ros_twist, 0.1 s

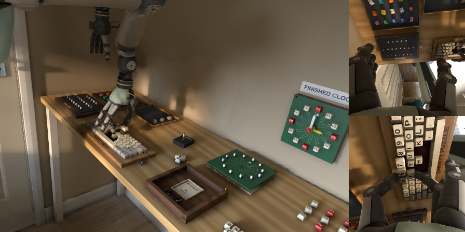R 452 26 874, -10 -3 -99, -98 -15 10, 29, tips 0 -25 145, 23 82 144, 0 22 146, -23 81 144. L 477 321 1082, 0 0 -100, 0 -100 0, 126, tips 0 76 145, 23 -74 147, 0 -74 147, -23 -74 147. Base. Camera 103 -835 1317, 53 76 -39, 84 -53 12

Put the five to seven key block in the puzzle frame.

right_twist: {linear: {x: -0.011, y: 0.000, z: -0.041}, angular: {x: 0.01, y: -0.03, z: -0.05}}
right_gripper: {position: 0.014}
right_thumb: {thumb_x: 0.000, thumb_y: 0.000, thumb_z: 0.000}
right_index: {index_x: 0.000, index_y: 0.000, index_z: 0.000}
right_middle: {middle_x: 0.000, middle_y: 0.000, middle_z: 0.000}
right_ring: {ring_x: 0.000, ring_y: 0.000, ring_z: 0.000}
left_twist: {linear: {x: 0.000, y: 0.000, z: 0.000}, angular: {x: 0.00, y: 0.00, z: 0.00}}
left_gripper: {position: 0.126}
left_thumb: {thumb_x: 0.000, thumb_y: 0.000, thumb_z: 0.000}
left_index: {index_x: 0.000, index_y: 0.000, index_z: 0.000}
left_middle: {middle_x: 0.000, middle_y: 0.000, middle_z: 0.000}
left_ring: {ring_x: 0.000, ring_y: 0.000, ring_z: 0.000}
cmd_vel: {linear: {x: 0.000, y: 0.000}, angular: {z: 0.00}}
